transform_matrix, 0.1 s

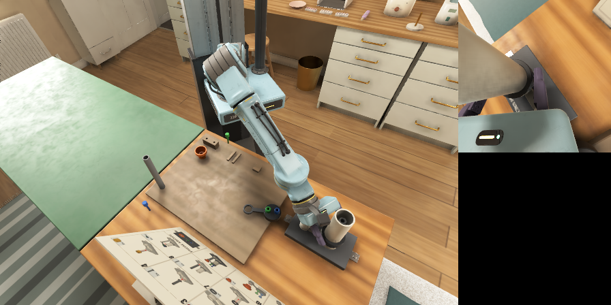R 829 -19 59, 78 14 -61, 18 -98 0, 72. Camera 978 -270 701, -62 14 -77, 31 95 -8
matrix: 0.599 0.176 0.781 0.829 0.105 -0.984 0.142 -0.019 0.794 -0.003 -0.608 0.059; gripper: 0.072

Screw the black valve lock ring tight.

matrix: 0.577 0.303 0.758 0.835 0.176 -0.953 0.247 -0.020 0.797 -0.009 -0.603 0.059
